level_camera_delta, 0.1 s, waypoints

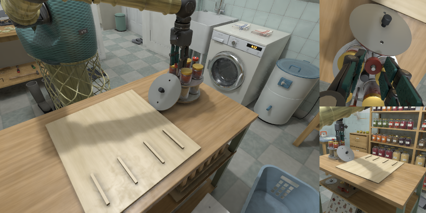R 98 360 736, 1 100 0, -69 1 73, 36. Base. Camera 565, 2 65 76, 100 -3 0

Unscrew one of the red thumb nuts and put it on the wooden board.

R511462511499484501500 B500500501
